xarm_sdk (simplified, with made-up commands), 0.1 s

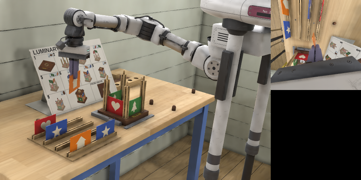R 620 428 1055, -2 2 -100, 87 49 -1, 2. Base. Camera -516 1288 1509, 64 -69 -33, -71 -70 7
arm.set_servo_cartesian([620.3, 428.5, 1054.9, -179.5, -1.3, 119.6])
arm.set_gripper_position(15)
base.move(0.0, 0.0, 0.0)

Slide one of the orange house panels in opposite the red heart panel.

arm.set_servo_cartesian([615.9, 389.7, 1081.9, -179.1, -1.6, 129.1])
arm.set_gripper_position(0)
base.move(-0.1, 0.0, 0.0)
